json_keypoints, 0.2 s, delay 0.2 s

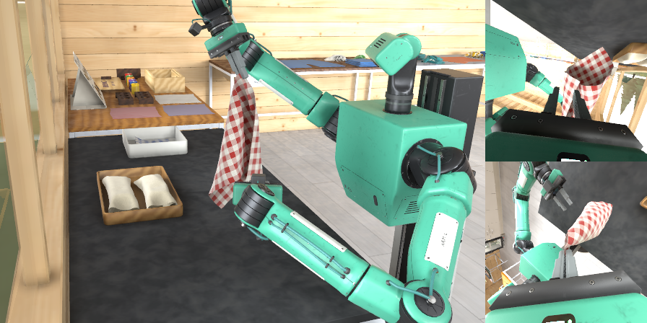R 492 -79 437, -32 38 -87, 55 -67 -50, 2. L 496 76 187, -39 -91 -17, 92 -39 0, 28. Base. Camera 921 1135 649, -32 -89 -33, -94 33 2
{"right": {"points": [530.2, -124.9, 541.1, 485.7, -72.1, 442.4, 497.7, -86.8, 431.5]}, "left": {"points": [542.2, 184.7, 207.8, 517.7, 66.6, 187.0, 473.6, 85.5, 187.0]}, "base": [0.0, 0.0, 0.000]}

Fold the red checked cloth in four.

{"right": {"points": [530.0, -125.2, 541.1, 486.0, -72.9, 442.0, 497.0, -86.4, 432.0]}, "left": {"points": [587.7, 130.9, 198.2, 531.4, 23.3, 185.8, 496.1, 51.1, 185.6]}, "base": [0.0, 0.1, 0.000]}
